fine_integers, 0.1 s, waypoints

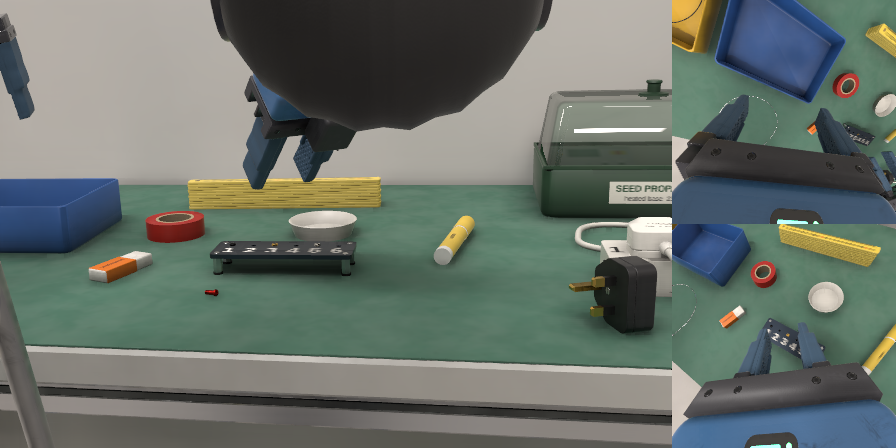R 558 -71 99, 54 45 -71, 64 -77 0, 39. L 589 244 144, 19 -10 -98, 28 -95 15, 94. Camera -129 -239 230, 95 17 -25, 17 -99 -3
55756,-7087,9943,-25250,-9131,-10361,3920,58940,24392,14430,29708,4457,2621,9400

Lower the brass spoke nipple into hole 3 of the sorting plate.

54585,-8075,10631,-25885,-9353,-9406,3920,58916,24377,14469,29709,4457,2625,9400
